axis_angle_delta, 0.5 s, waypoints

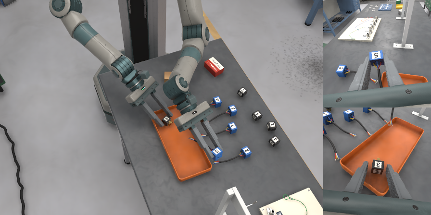R 564 426 23, 21 76 -61, 97 -26 1, 46. L 662 652 104, 46 76 -45, 87 -49 6, 31. Camera 1205 690 1181, -50 -22 -84, -40 92 0

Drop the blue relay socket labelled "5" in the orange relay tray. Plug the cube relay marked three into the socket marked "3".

right position: 0.0 0.0 0.0
left position: 2.8 -4.7 -7.0; rotation: -0.68 0.73 -0.11 12.0; gripper: 2.1
